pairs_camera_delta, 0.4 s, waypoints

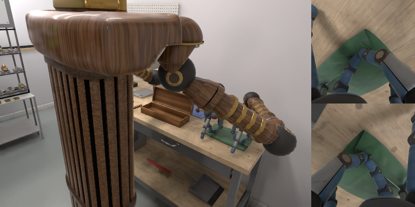R 515 234 1239, -3 92 40, -74 -29 61, 0, tips 0 0 176, 126 0 173, 0 18 176, -116 0 177. L 368 174 1359, -3 91 40, -74 -29 61, 0, tips 0 0 176, 116 0 177, 0 -18 176, -116 0 177. Base. Camera 724, 3 -92 -40

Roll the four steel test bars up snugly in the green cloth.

R: position x=+1 y=-2 z=+1 rotation rx=+0.0 ry=+0.0 rz=+0.0 grip=+16 thumb thumb_x=+0 thumb_y=-21 thumb_z=+3 index index_x=+17 index_y=+0 index_z=-14 middle middle_x=+0 middle_y=+4 middle_z=+1 ring ring_x=-25 ring_y=+0 ring_z=-16 | L: position x=+1 y=-2 z=+1 rotation rx=+0.1 ry=-0.1 rz=+0.1 grip=+14 thumb thumb_x=+0 thumb_y=+19 thumb_z=+2 index index_x=+24 index_y=+0 index_z=-14 middle middle_x=+0 middle_y=-2 middle_z=+1 ring ring_x=-25 ring_y=+0 ring_z=-16 | base forward=+0 left=+0 turn_left=+0.0
